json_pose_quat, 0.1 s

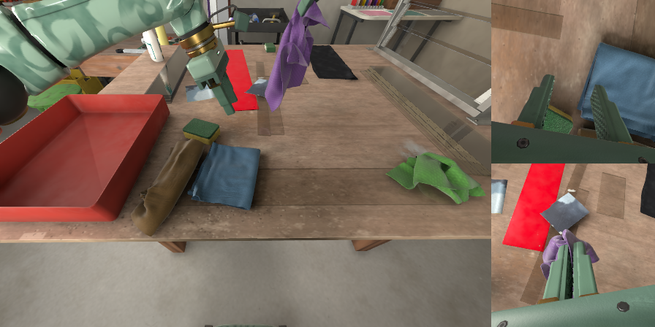R 730 -123 291, 74 10 -67, 39 -87 30, 4. L 638 37 127, -1 -37 -93, -100 9 -2, 41. Base. Head 0 50. Camera 263 0 346, 64 0 -77, 0 -100 0
{"right": {"position": [0.730, -0.123, 0.291], "rotation": [0.058, 0.878, 0.249, 0.404], "gripper": 0.004}, "left": {"position": [0.638, 0.037, 0.127], "rotation": [0.130, 0.663, -0.725, 0.135], "gripper": 0.041}, "base": [0.000, 0.000, 0.000], "head": [0.002, 0.873]}

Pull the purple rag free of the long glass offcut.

{"right": {"gripper": 0.006}}
